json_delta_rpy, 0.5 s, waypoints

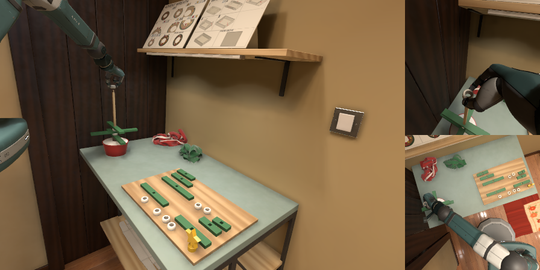R 396 599 380, -20 51 -84, 93 37 0, 12, tips 15 28 124, 15 64 125, 7 45 63. Base. Camera 413 -659 520, 35 88 -30, 93 -35 8

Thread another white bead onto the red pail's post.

{"arm": {"position": {"x": 2.0, "y": -1.0, "z": -119.4}, "rotation": {"roll": -0.1, "pitch": 0.2, "yaw": -0.3}, "grip": 0.00, "thumb": {"thumb_x": 0.7, "thumb_y": 11.7, "thumb_z": -2.8}, "index": {"index_x": 1.8, "index_y": -11.2, "index_z": -2.5}, "middle": {"middle_x": 0.0, "middle_y": 0.1, "middle_z": 0.1}}}
